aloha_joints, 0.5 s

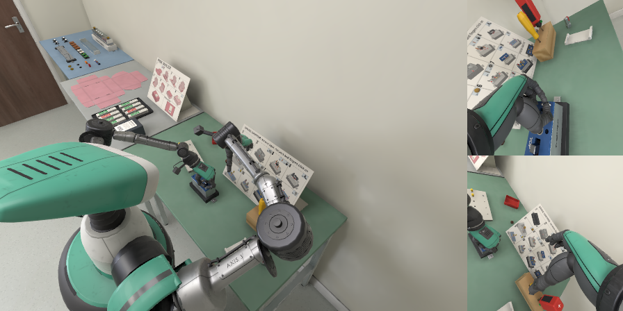R joints 120 23 -99 102 86 -63 56, 454 71 373, 1 1 -100, 88 48 1, 96, tips 15 -12 123, 21 106 124, 4 106 125, -13 107 122, -28 104 102. L joints 71 74 -95 109 99 -37 -35, 411 228 85, -3 -1 -100, -51 86 0, 0, tips 19 -35 107, 19 -54 108, 7 -45 64, -10 -42 57, -22 -41 52. Torso joints 369. Base. Camera 26 -442 1036, 45 55 -70, 77 -64 -1
[1.242, 1.289, -1.655, 1.908, 1.725, -0.643, -0.605, 0.00, 0.019, -0.035, 0.107, 0.019, -0.054, 0.108, 0.007, -0.045, 0.064, -0.010, -0.042, 0.057, -0.022, -0.041, 0.052, 2.091, 0.394, -1.735, 1.780, 1.497, -1.100, 0.977, 1.00, 0.015, -0.012, 0.123, 0.021, 0.106, 0.124, 0.004, 0.106, 0.125, -0.013, 0.107, 0.122, -0.028, 0.104, 0.102, 0.369, 0.000, 0.000, 0.000]

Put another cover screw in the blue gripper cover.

[1.232, 1.282, -1.658, 1.901, 1.721, -0.632, -0.608, 0.00, 0.018, -0.038, 0.105, 0.019, -0.052, 0.106, 0.007, -0.044, 0.067, -0.010, -0.042, 0.059, -0.021, -0.040, 0.055, 2.091, 0.395, -1.735, 1.781, 1.497, -1.100, 0.977, 1.00, 0.015, -0.012, 0.123, 0.021, 0.106, 0.124, 0.004, 0.106, 0.125, -0.013, 0.107, 0.122, -0.028, 0.104, 0.102, 0.369, 0.000, 0.000, 0.000]
